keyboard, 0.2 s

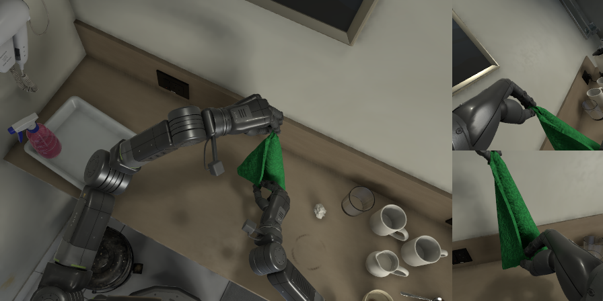R 162 1070 353, -37 58 73, 74 -29 60, 0, tips 16 37 125, 25 48 125, 8 49 127, -10 43 56, -22 42 51. L 164 839 418, 58 79 19, -75 61 -25, 0, tips 16 -37 126, 26 -50 126, 8 -52 127, -10 -42 56, -22 -42 51. Camera 1258, 6 92 39, 100 -6 0

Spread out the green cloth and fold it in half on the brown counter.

R> d10 r18 w11 k1 q1 l5 L> a22 r8 w25 q3
